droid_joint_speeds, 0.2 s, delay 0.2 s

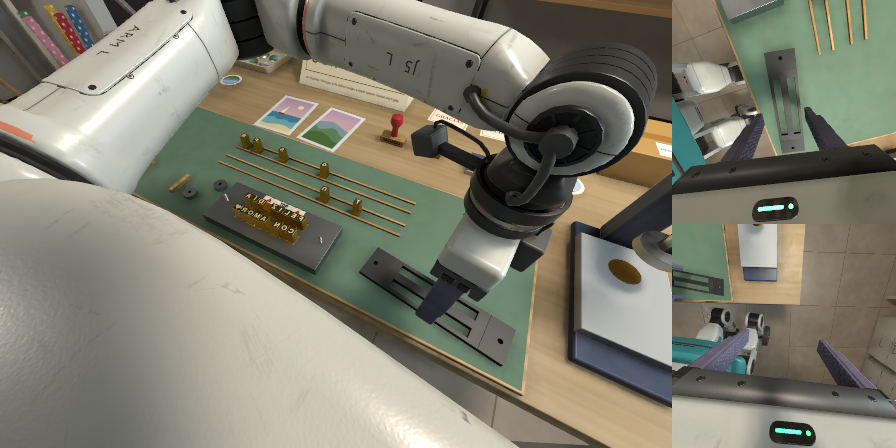R joints 169 70 -124 118 -49 115 -131, 270 -336 1039, 0 0 -100, 0 -100 0, 128. L joints 101 17 -92 113 -80 87 3, 339 15 829, 0 1 -100, 100 -3 0, 76. Torso joints 218. Base. Head 35 53. Camera 131 43 1179, 49 35 -80, 58 -82 0

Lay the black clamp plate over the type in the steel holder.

[0.00, 0.00, 0.00, 0.00, 0.00, 0.00, 0.00, 0.00, -0.03, -0.01, -0.03, -0.02, -0.04, -0.02, -0.01, 0.41, 0.000, 0.000, 0.000, 0.00, 0.00, 0.00]
